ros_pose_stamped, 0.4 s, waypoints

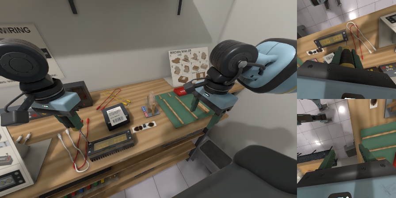R 350 -300 191, -1 0 -100, 100 0 -1, 75. L 469 128 201, 0 0 -100, 50 87 0, 29. Base. Head -21 39. Camera 193 -31 473, 72 -28 -63, -36 -93 0
right_pose: {position: {x: 0.3502, y: -0.3005, z: 0.1910}, orientation: {x: -0.707, y: -0.707, z: 0.001, w: 0.004}}
right_gripper: {position: 0.0746}
left_pose: {position: {x: 0.4688, y: 0.1276, z: 0.2006}, orientation: {x: 0.256, y: 0.967, z: 0.000, w: 0.002}}
left_gripper: {position: 0.0288}
base: {forward: 0.0000, left: 0.0000, turn_left: 0.000}
head: {pan: -0.368, tilt: 0.684}

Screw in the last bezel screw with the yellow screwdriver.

right_pose: {position: {x: 0.3502, y: -0.3005, z: 0.1909}, orientation: {x: -0.707, y: -0.708, z: 0.002, w: 0.005}}
left_pose: {position: {x: 0.4679, y: 0.1250, z: 0.2007}, orientation: {x: -0.221, y: 0.975, z: -0.002, w: -0.002}}
left_gripper: {position: 0.0000}
base: {forward: 0.0000, left: -0.0001, turn_left: 0.000}
